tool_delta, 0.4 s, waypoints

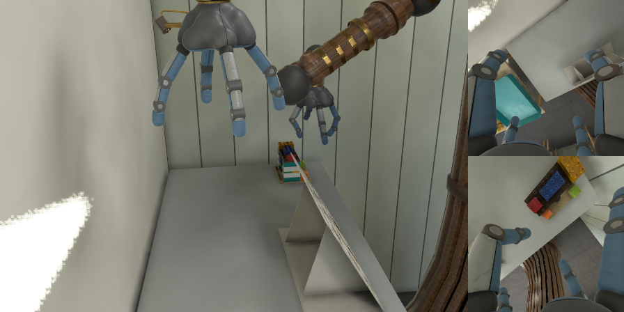R 277 557 1618, 0 100 0, 100 0 7, 90, tips 0 -54 179, 146 0 158, 0 55 179, -146 0 157. L -34 218 783, 0 100 0, -29 0 96, 195, tips 0 110 179, 110 0 179, 0 -110 179, -110 0 179. Camera 769, -2 37 93, 100 5 0

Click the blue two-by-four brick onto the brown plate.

done
